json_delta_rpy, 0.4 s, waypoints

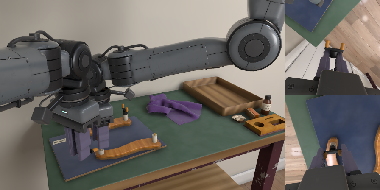R 303 59 70, 0 2 -100, 100 4 0, 39. L 180 141 140, 0 0 -100, -86 -50 0, 16. Base. Camera -294 221 480, 82 -41 -41, -44 -90 0

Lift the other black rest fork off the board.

{"right": {"position": {"x": 0.0, "y": 0.1, "z": -3.9}, "rotation": {"roll": -0.1, "pitch": -0.3, "yaw": 0.0}, "grip": 0.31}, "left": {"position": {"x": 0.1, "y": 0.0, "z": 0.1}, "grip": 0.11}, "base": {"forward": -0.1, "left": -0.2, "turn_left": 0.0}}
